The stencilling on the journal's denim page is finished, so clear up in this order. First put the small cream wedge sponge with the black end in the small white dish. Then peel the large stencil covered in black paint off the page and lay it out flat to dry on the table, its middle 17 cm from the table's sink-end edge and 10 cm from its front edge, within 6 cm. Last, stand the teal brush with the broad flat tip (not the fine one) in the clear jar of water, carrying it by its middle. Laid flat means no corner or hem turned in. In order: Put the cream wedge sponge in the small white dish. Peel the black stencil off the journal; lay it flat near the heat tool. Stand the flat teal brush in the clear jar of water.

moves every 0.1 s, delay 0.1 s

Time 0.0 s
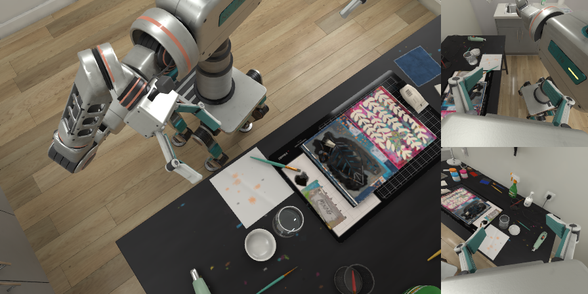C567 R493668317573554459476464410144e405706333 L570681433434556451452518586144e634714508

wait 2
R501501499
R502503498502501500500
R504506497503501499500
R506508495505502499500
R508511494505502498500e506508497
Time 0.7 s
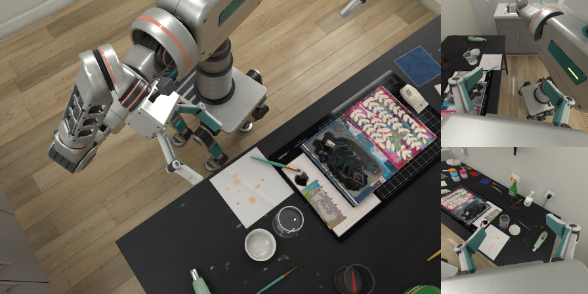C567 R494669316573555459476465409144e405706333 L570681433434556451452518586144e634714508

R510513493507503498500e507509496
R512516493508503498500e509512495
R515518492509504498500e509512495
R517520492510504497500e513514494
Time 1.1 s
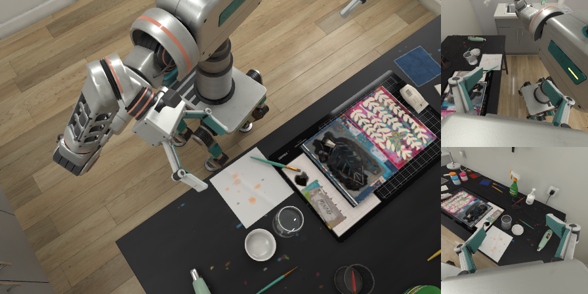C567 R497673314573556462472473408144e407709332 L570681433434556451452518586144e634714508

R521523492511504497500e513515494
R524525493511504497500e517516493
R527527495512504498500e519516492
R531527498512504498500e522515491
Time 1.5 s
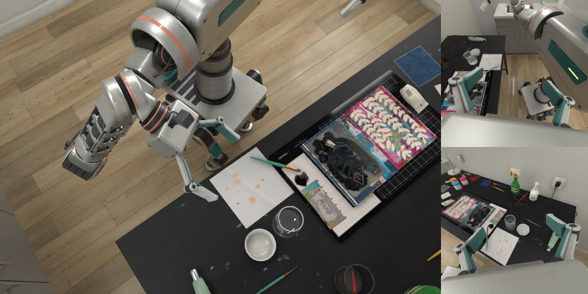C567 R504681311573559465467485407144e411714330 L570681433434556451452518586144e634714508

R535529500513504498500e523515491
R539530503513504498500e525515491
R541531506513503499500e527514491
R544530510513503499500
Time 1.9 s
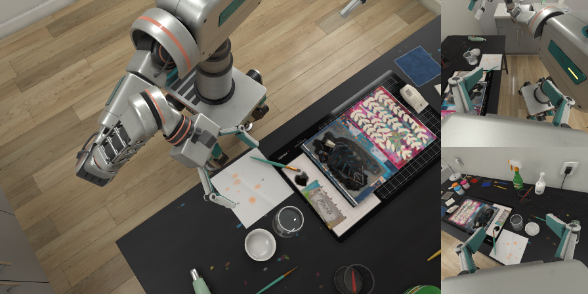C567 R515690311573562471463500407144e419719327 L570681433434556451452518586144e634714508

R547530514512503499500
R550530518512502500500
R552530522511502500500e537508491
R552529527510501501500e537504492
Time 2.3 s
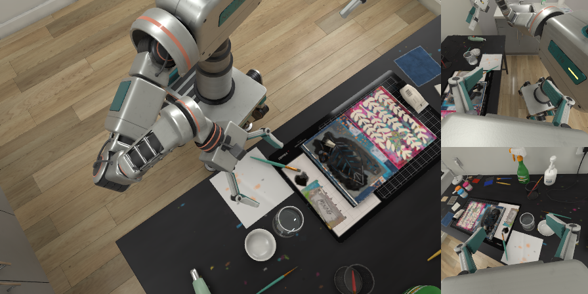C567 R530701315572565477459514410144e429723324 L570681433434556451452518586144e634714508

R552528532509501501500e538501493
R551527536508501502500e540499493
R550527539507501502500e541497494
R549527541506501503500e542494495
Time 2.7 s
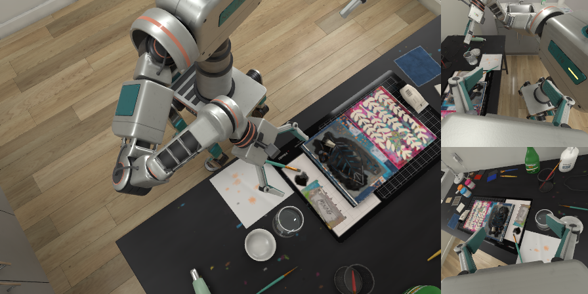C567 R548710325570569484457523413144e443723321 L570681433434556451452518586144e634714508

R546526543504500503500e542491497
R543525544503500503500e541489498
R539526545501500503500e540486499
R535526544500500503500e539484500
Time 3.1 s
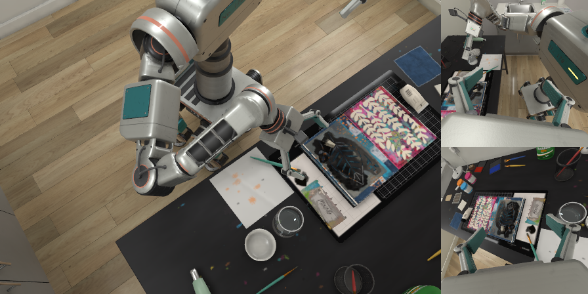C567 R564719339567573487455526414144e457720319 L570681433434556451452518586144e634714508

R531526542499500504500e537482501
R527526540498501503500e535480502
R523526537497501503500e534478504
R519526534496501503500e531478504
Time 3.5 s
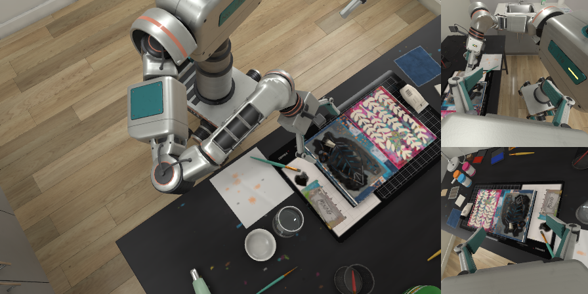C567 R575728353564575485453523415144e470714319 L570681433434556451452518586144e634714508

R516525530496501503500e529477505
R512525526495501503500e527476506
R510524521495501502500e525476507
R507523517494501502500e522476507
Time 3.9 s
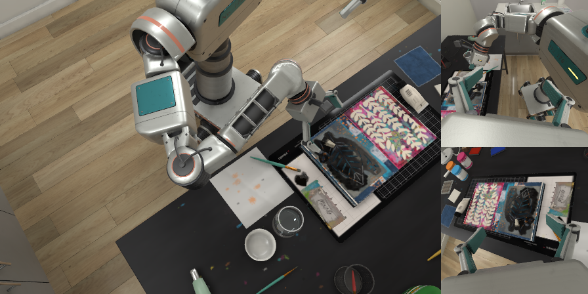C567 R581737364561577480451517414144e481707321 L570681433434556451452518586144e634714508

R505522513494502502500e520477507
R504520510494502502500e518477507
R502518507494502501500e517480508
R501516504495501501500e513481507
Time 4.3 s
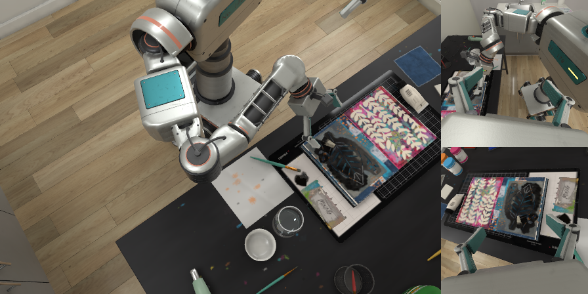C567 R584744369559577474449510414144e488699324 L570681433434556451452518586144e634714508

R500515501495501501500e511484506
R500512500496501501500e509483506
R500510499496501501500e509486506
R500508499496501500500e507488505
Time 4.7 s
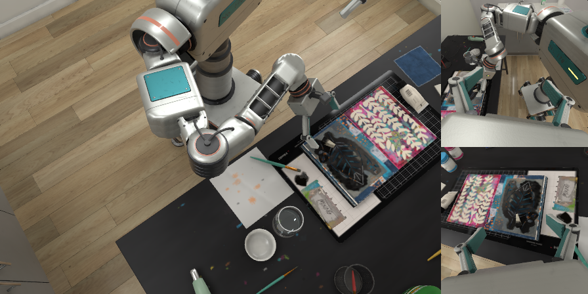C567 R584750370558575468448504415144e493693326 L570681433434556451452518586144e634714508

R499507499497501500500e506492504
R499505499498501500500e504493503
R499503499
hold
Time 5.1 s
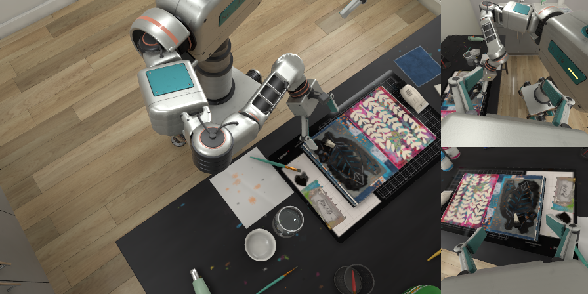C567 R584752369557574465447501415144e495689327 L570681433434556451452518586144e634714508

hold
hold
R506506496500500500460
R511512492499499500460
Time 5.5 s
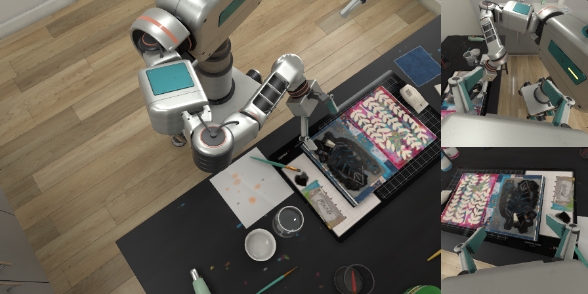C567 R584752369557574464446500416144e495689327 L570681433434556451452518586144e634714508

R514521490499499501460
R512526491499499500460
R508527494500500500460e505510501
R504524497500500500460e505503502
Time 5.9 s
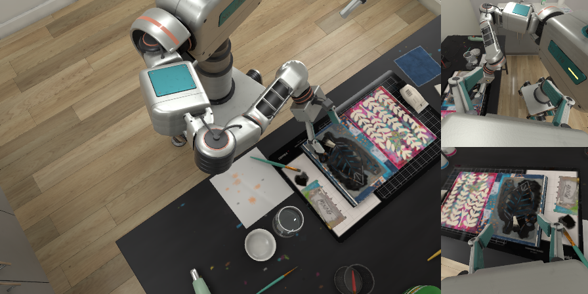C567 R588758366557574464447499415103e496693327 L570681433434556451452518586144e634714508

R502515499500500500460e504497502
R500508500500500500483e502498501
hold
R500500500500500500466
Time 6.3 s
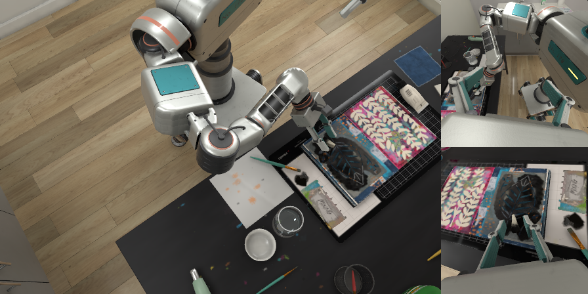C567 R589764366557574464447499415046e498693328 L570681433434556451452518586144e634714508

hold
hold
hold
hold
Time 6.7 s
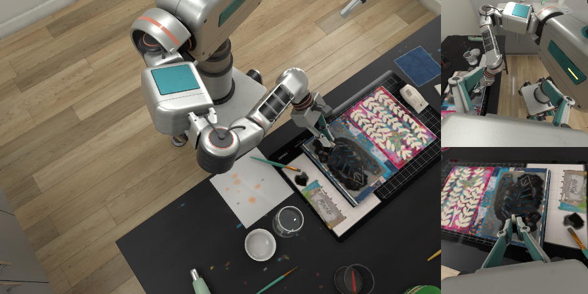C567 R589764366557574464447499415012e498693328 L570681433434556451452518586144e634714508

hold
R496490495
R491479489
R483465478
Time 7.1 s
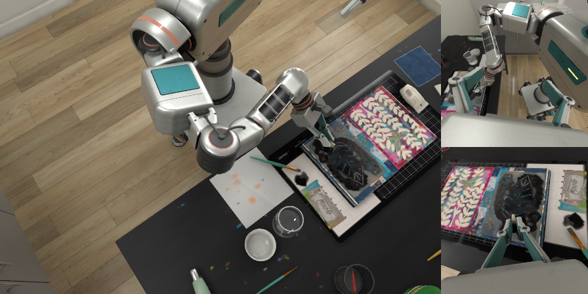C567 R588764365557574464447499415012e497693328 L570681433434556451452518586144e634714508

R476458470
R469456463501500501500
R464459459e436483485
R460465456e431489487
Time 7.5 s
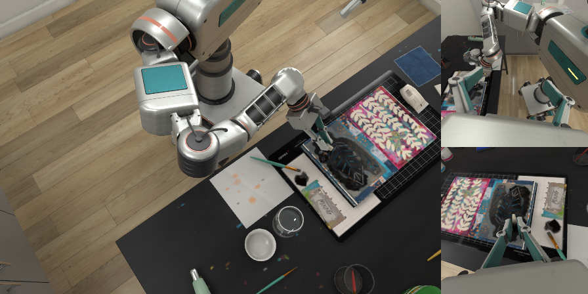C567 R581751357557574464447500415015e484687323 L570681433433556451452518586144e634714508

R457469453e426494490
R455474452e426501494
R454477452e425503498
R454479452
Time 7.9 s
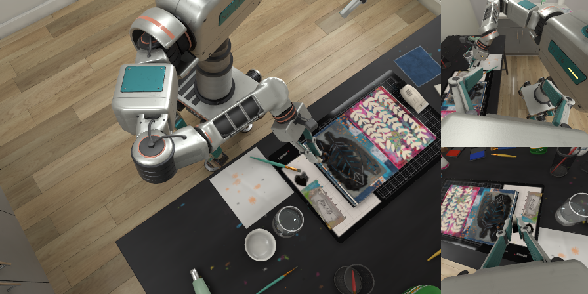C567 R567740341556575465447500415015e459684319 L570681433433556451452518586144e634714508

R454480451500500501500
R455480450
R456481448
R458483446
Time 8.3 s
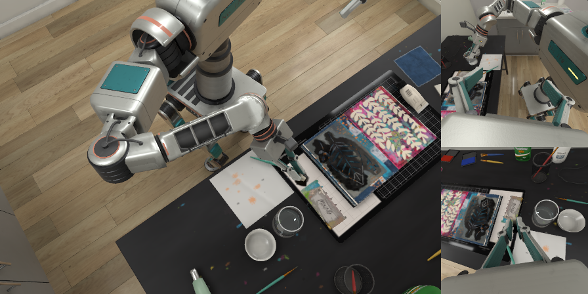C567 R552733325556575465448500415012e435688321 L570681433433556451452518586144e634714508

R461485444
R465489441500501501500
R470495438
R476507438
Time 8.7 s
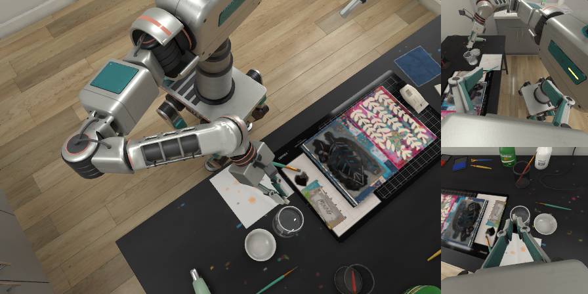C567 R538728306556575465447500415012e419694326 L570681433433556451452518586144e634714508

R481521442500500501500
R485540455
R489554468
R492564482
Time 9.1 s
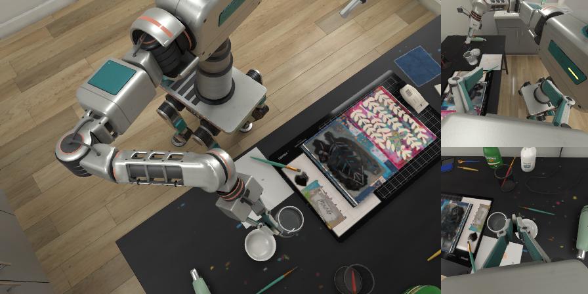C567 R531733287555576466448500415012e414698328 L570681433434556451452518586144e634714508

R494567490500501500500
R496565495
R498558497
R499546499500500500500e502502497
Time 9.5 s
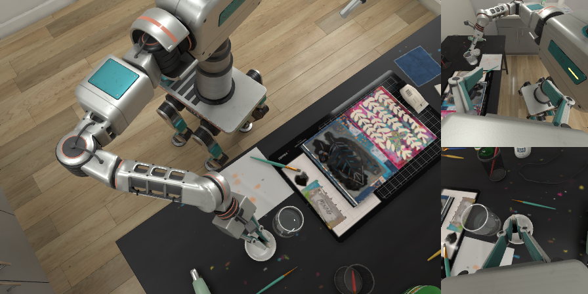C567 R529755282555576466447500415012e412702328 L570681433434556451452518586144e634714508

R500532500500500500518
R500518501
hold
hold
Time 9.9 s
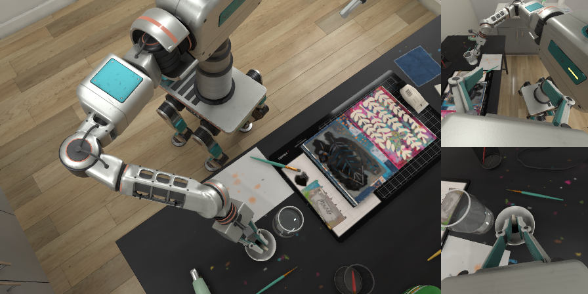C567 R528767281555576466447500415026e413702328 L570681433434556451452518586144e634714508

hold
R500500500
hold
hold
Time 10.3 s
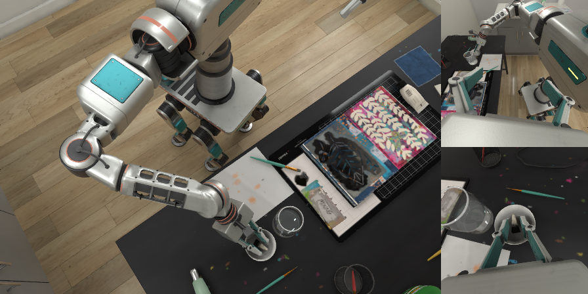C567 R528768282554577466447500415030e413702328 L570681433434556451452518586144e634714508

R500488500 L508500505500497500500
R499474500 L518500510500493500500
R496456502502504498500 L533500518500488500500
R492445506504509496500 L543500524500485500500
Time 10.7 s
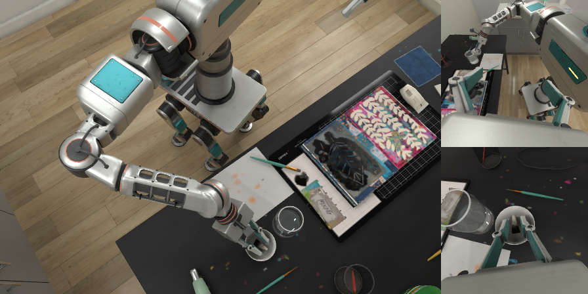C567 R528765281554577466447500415030e413702328 L572681434435556449449518584144e635714511

R492445510507515494500 L551500528500482500500
R495451514509518493500 L553500529500481500500
R505459523510520492500 L554500529500481500500e495502554
R515465531510520492500 L552500528501482500500
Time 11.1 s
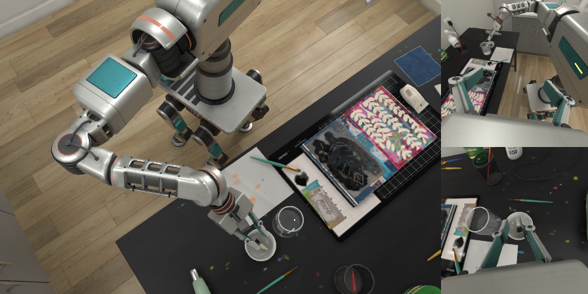C567 R526748284554576463436509424030e409701330 L588681443446556437434518573144e635715529

R527470540510520492500 L543500523501485500500
R535473545510519492497e534481483 L533500518501488499500
R540476548510519492500e542476482 L519501510
R541479548510520492500e549473483
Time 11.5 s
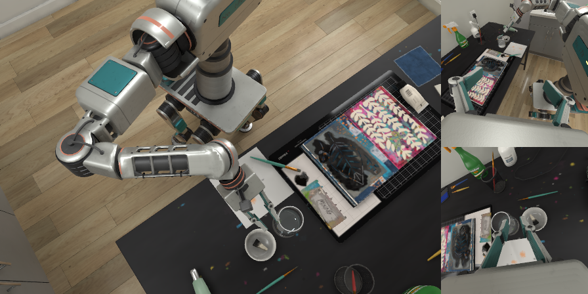C567 R533736296552575460422524442030e415698327 L603681451458556428422518559144e633715543

R541480549510520491500e554473484 L502500501500499500500
R541481548511521491500e559473487
R541482549511521491500e563471491
R541483548511521491500
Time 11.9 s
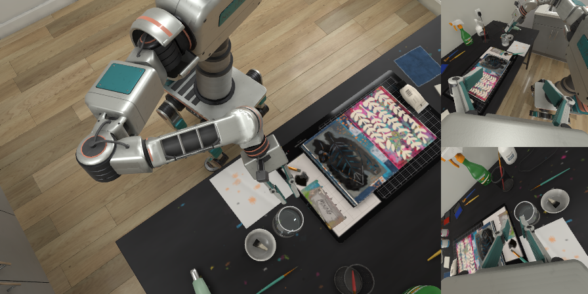C567 R547729313550575456414537465027e433689322 L605681452461556427420518557144e632715546

R541486547510520491500
R540491546510520491500
R538498545510520491500
R537504544511520491500
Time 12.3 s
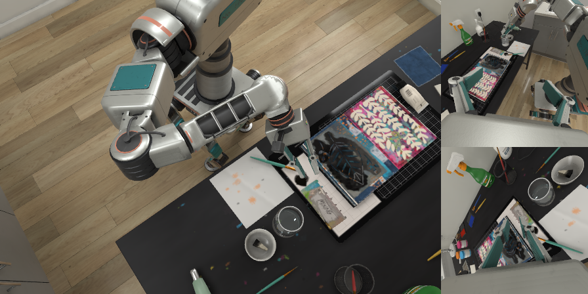C567 R561724328547575453413549492027e455680320 L605681452461556427420518557144e632715546

R535510542511520491500
R534516541511520491497
R533523540510521491500e559503515
R532529538510521491500
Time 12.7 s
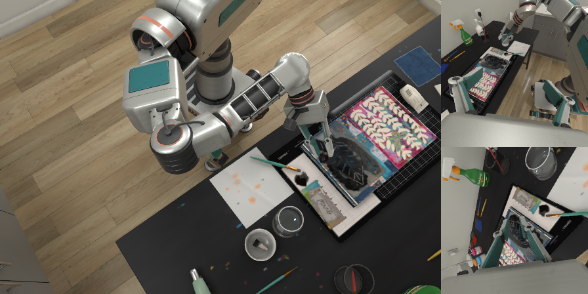C567 R573727343543577452420557518027e477678324 L605681452461556427420518557144e632715546

R531536537510520491500
R530542535510520491500
R529546535510520491500 L500500500
R527547533510519492500
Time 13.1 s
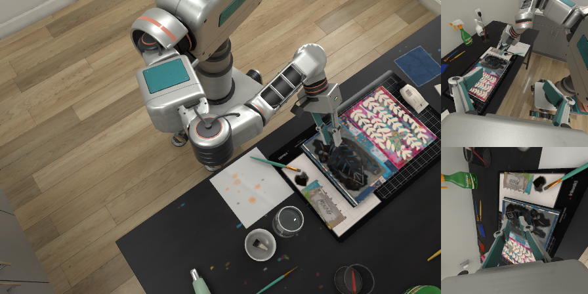C567 R584738355539578451433561543024e497682330 L605681452461556427420518557144e632715545

R523541529509516493500
R518532522507513494500
R511519513
hold
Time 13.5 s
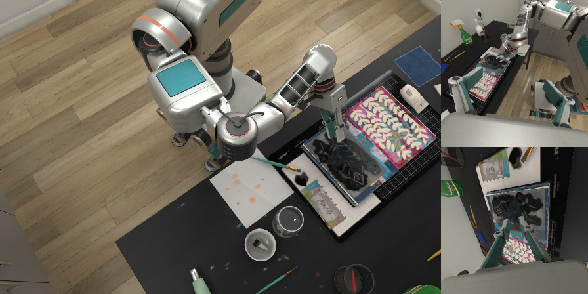C567 R592752365536580451449560562024e511693336 L605681452461556427420518557144e632715545

hold
hold
hold
R500507500
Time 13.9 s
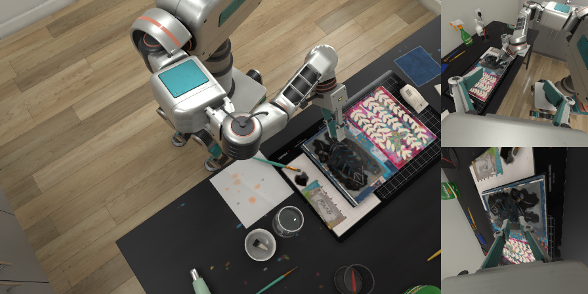C567 R593754367536580452452560564024e512695337 L605681452461556427420518557144e632715546

R500514499
R500520499
R501522499
R501521500
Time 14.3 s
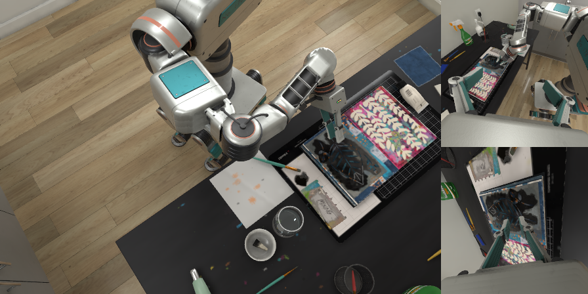C567 R593758367535580452452560564024e512697337 L605681452461556427420518557144e632715546

R499518502
R494512508
R488506515
R483503521e504495504
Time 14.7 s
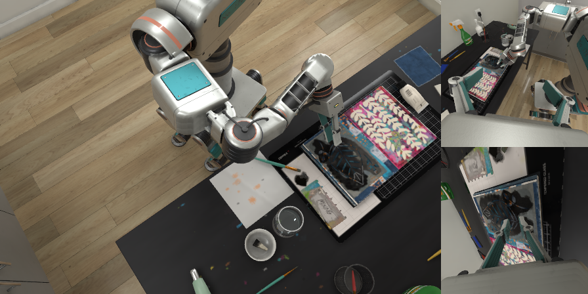C567 R593764367536580452452560564024e513701337 L605681452461556427420518557144e632715546

R483500523e506492506
R487493518e505488505
R490486514
R487485517
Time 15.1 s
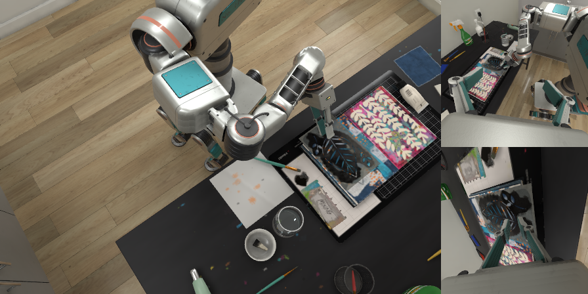C567 R588764374536580452452560564024e515699339 L605681452461556427420518557144e632715546

R480489526
R476498532
R477508531
R485517520e511503510
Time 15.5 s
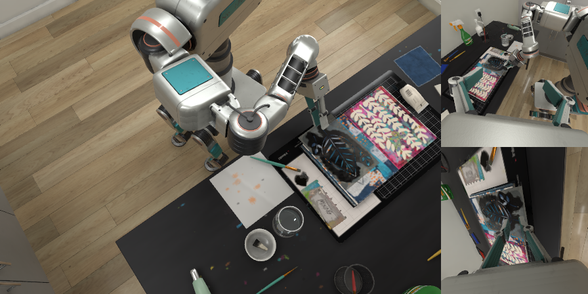C567 R582760382536580452452560564024e517695341 L605681452461556427420518557144e632715546

R494523508e506506505
R504519495e500506499
R509512487
R513505483
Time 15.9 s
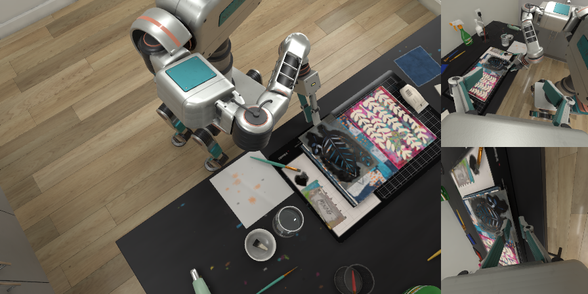C567 R579766386536580451452560564024e520696344 L605681452461556427420518557144e632715546

R513500483
R510491487
R507484491
R503484496
